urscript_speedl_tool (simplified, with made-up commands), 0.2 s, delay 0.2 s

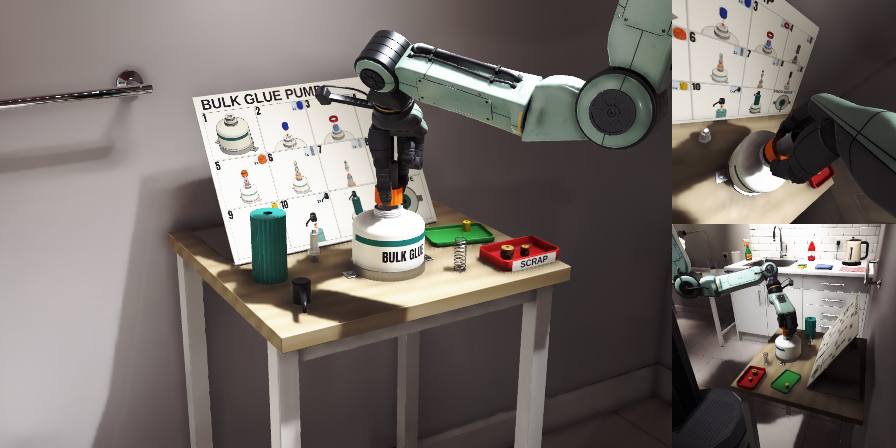R 83 467 1466, 0 100 0, 28 0 96, 36, tips 19 27 149, 31 82 150, 8 82 150, -13 52 67. Camera 607, 0 34 94, 100 1 0

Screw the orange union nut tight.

speedl(in_tool([-0.002, -0.004, -0.001, -0.01, -0.02, 0.93]), a=5)
rq_move(208)
set_thumb([0.000, 0.000, 0.000])
set_index([0.000, 0.000, 0.000])
set_middle([0.000, 0.000, 0.000])
set_ring([0.000, 0.000, 0.000])
